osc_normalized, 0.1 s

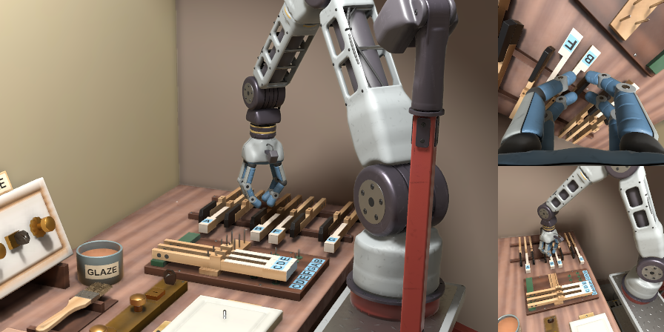R 684 -319 97, 1 0 -100, 77 64 1, 13, tips 18 -15 147, 18 14 147, -18 14 147, -18 -14 146. Camera 11 1376 708, 37 -89 -28, -92 -39 1

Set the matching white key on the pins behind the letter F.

[-0.033, -0.109, 0.000, -0.005, 0.010, -0.121, 0.79, 0.000, 0.000, 0.000, 0.000, 0.000, 0.000, 0.000, 0.000, 0.000, 0.000, 0.000, 0.000]
